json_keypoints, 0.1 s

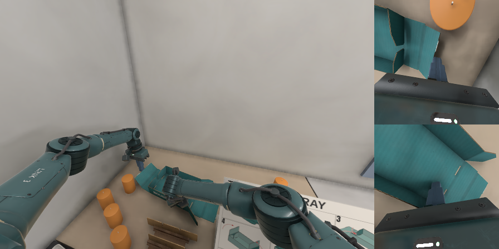R 495 144 866, 44 -7 -90, 53 -78 32, 0. L 573 414 902, -3 -11 -99, 13 99 -11, 0. Base. Head 16 27. Camera 115 25 1447, 86 25 -45, 28 -96 0
{"right": {"points": [442.4, 152.4, 974.0, 489.4, 151.7, 863.1, 500.1, 136.1, 869.6]}, "left": {"points": [576.8, 427.2, 1021.6, 574.4, 424.1, 901.2, 571.9, 404.4, 903.4]}, "base": [0.0, 0.0, 0.000], "head": [0.284, 0.472]}

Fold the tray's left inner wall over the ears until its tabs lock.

{"right": {"points": [443.6, 150.4, 961.9, 489.0, 149.5, 850.4, 499.8, 133.8, 856.7]}, "left": {"points": [579.5, 420.9, 1040.7, 572.2, 403.6, 921.7, 569.1, 384.3, 926.4]}, "base": [0.0, 0.1, 0.000]}
